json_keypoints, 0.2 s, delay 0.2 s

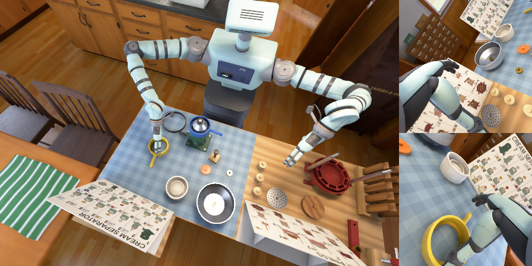R 545 -262 95, 0 0 -100, 96 28 0, 81, tips 13 -29 90, 18 108 92, 4 109 92. L 500 323 341, 0 0 -100, -91 41 0, 81, tips 13 30 90, 18 -108 91, 4 -109 93. Base. Camera 870 41 970, -45 -13 -88, -33 94 3
{"right": {"points": [545.2, -262.1, 215.2, 496.5, -276.4, 95.4, 593.0, -247.9, 95.1], "thumb": [12.6, -29.3, 90.4], "index": [17.5, 108.5, 91.7], "middle": [3.6, 108.7, 92.2]}, "left": {"points": [500.4, 323.1, 461.1, 454.4, 343.8, 341.2, 546.4, 302.9, 341.1], "thumb": [12.6, 29.6, 90.4], "index": [18.1, -108.2, 91.3], "middle": [3.5, -108.8, 92.8]}, "base": [0.0, 0.0, 0.000]}

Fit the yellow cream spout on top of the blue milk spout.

{"right": {"points": [546.8, -267.5, 214.7, 496.0, -266.4, 95.0, 596.4, -268.5, 94.5], "thumb": [12.5, -29.4, 90.3], "index": [17.4, 107.6, 91.6], "middle": [3.7, 108.7, 92.1]}, "left": {"points": [500.7, 322.8, 461.0, 454.7, 343.4, 341.1, 546.6, 302.6, 341.0], "index": [18.0, -108.7, 91.0], "middle": [3.6, -108.8, 92.7]}, "base": [0.0, 0.1, 0.000]}
